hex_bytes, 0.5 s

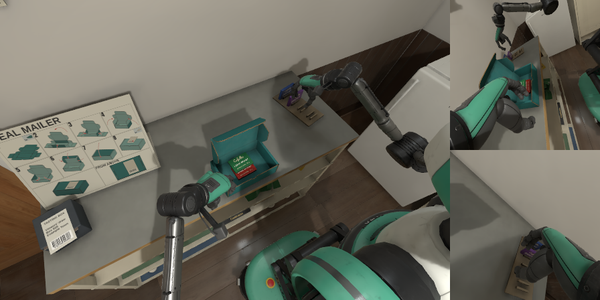R 306 633 638, -3 100 4, -56 -5 83, 46, tips 15 16 124, 24 77 125, 6 77 126, -10 40 66, -22 39 59. L -8 624 227, 6 100 6, -64 9 -76, 47, tips 14 -16 124, 23 -78 126, 6 -78 125, -10 -40 66, -22 -39 60. Base. Camera 1578, 0 85 53, 100 0 0

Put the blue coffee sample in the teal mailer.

51EC889927DA7F97AC82E80080080080080080080080080080080080080080080080080080080080080081C800800800800800800800800800800800800800800800800800800
